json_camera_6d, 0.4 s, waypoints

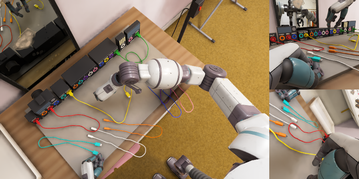R -169 12 1028, -30 -2 95, -77 59 -24, 14, tips 22 34 153, 23 83 154, 9 54 90. L -188 372 1036, 31 -22 93, 54 84 2, 0, tips 48 -78 127, 30 -52 80, 8 -50 80. Base. Camera 1095, 0 -31 -95
{"right": {"position": [-0.169, 0.012, 1.028], "rotation": [0.559, 0.806, 0.193, -0.771, 0.592, -0.235], "gripper": 0.014, "thumb": [0.022, 0.034, 0.153], "index": [0.023, 0.083, 0.154], "middle": [0.009, 0.054, 0.090]}, "left": {"position": [-0.188, 0.372, 1.036], "rotation": [0.788, -0.489, -0.375, 0.535, 0.844, 0.024], "gripper": 0.000, "thumb": [0.048, -0.078, 0.127], "index": [0.030, -0.052, 0.080], "middle": [0.008, -0.050, 0.080]}, "base": [0.000, 0.000, 0.000]}

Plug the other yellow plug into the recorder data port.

{"right": {"position": [-0.075, 0.001, 1.064], "rotation": [0.602, 0.790, -0.121, -0.792, 0.569, -0.221], "gripper": 0.014, "thumb": [0.022, 0.034, 0.153], "index": [0.023, 0.083, 0.155], "middle": [0.009, 0.054, 0.093]}, "left": {"position": [-0.187, 0.375, 1.046], "rotation": [0.774, -0.494, -0.397, 0.543, 0.840, 0.015], "gripper": 0.000, "thumb": [0.047, -0.079, 0.126], "index": [0.030, -0.053, 0.080], "middle": [0.008, -0.049, 0.081]}, "base": [0.000, 0.000, 0.000]}
